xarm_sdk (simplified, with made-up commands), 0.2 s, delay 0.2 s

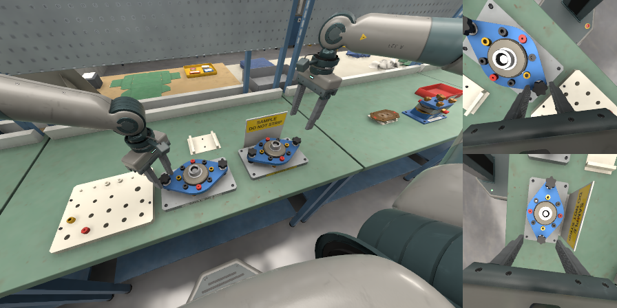R 500 -430 193, 0 0 -100, 100 0 0, 84. L 494 99 66, 0 0 -100, -76 65 0, 50. Base. Camera 130 -28 530, 63 -22 -74, -33 -95 0
right.set_servo_cartesian([500.4, -430.0, 193.3, 179.9, -0.2, 89.9])
right.set_gripper_position(561)
left.set_servo_cartesian([494.2, 98.9, 66.2, -179.9, 0.0, -130.5])
left.set_gripper_position(330)
base.move(0.0, 0.0, 0.0)

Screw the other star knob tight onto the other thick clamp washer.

right.set_servo_cartesian([500.6, -430.0, 193.3, 179.9, -0.1, 89.9])
left.set_servo_cartesian([494.3, 98.2, 66.5, -180.0, 0.2, -103.7])
